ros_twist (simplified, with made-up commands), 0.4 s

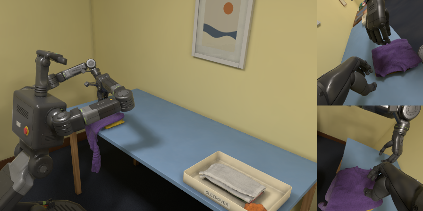R 486 79 933, 0 -1 -100, 48 88 0, 30, tips 15 24 124, 21 70 125, 4 69 125, -13 70 121, -28 73 109. L 594 217 933, -1 0 -100, -23 97 0, 31, tips 15 -24 124, 21 -70 125, 4 -70 125, -12 -70 122, -27 -72 109. Base. Camera -558 -1467 1721, 66 64 -40, 71 -71 3

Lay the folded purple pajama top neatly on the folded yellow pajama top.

right_twist: {linear: {x: -0.012, y: 0.007, z: -0.002}, angular: {x: 0.01, y: 0.01, z: 0.10}}
right_gripper: {position: 0.030}
right_thumb: {thumb_x: 0.000, thumb_y: 0.000, thumb_z: 0.000}
right_index: {index_x: 0.000, index_y: 0.000, index_z: 0.000}
right_middle: {middle_x: 0.000, middle_y: 0.000, middle_z: 0.000}
right_ring: {ring_x: 0.000, ring_y: 0.000, ring_z: 0.000}
right_little: {little_x: 0.000, little_y: 0.000, little_z: 0.000}
left_twist: {linear: {x: 0.006, y: -0.002, z: -0.001}, angular: {x: 0.01, y: -0.01, z: 0.05}}
left_gripper: {position: 0.031}
left_thumb: {thumb_x: 0.000, thumb_y: 0.000, thumb_z: 0.000}
left_index: {index_x: 0.000, index_y: 0.000, index_z: 0.000}
left_middle: {middle_x: 0.000, middle_y: 0.000, middle_z: 0.000}
left_ring: {ring_x: 0.000, ring_y: 0.000, ring_z: 0.000}
left_little: {little_x: 0.000, little_y: 0.000, little_z: 0.000}
cmd_vel: {linear: {x: 0.000, y: 0.000}, angular: {z: 0.000}}
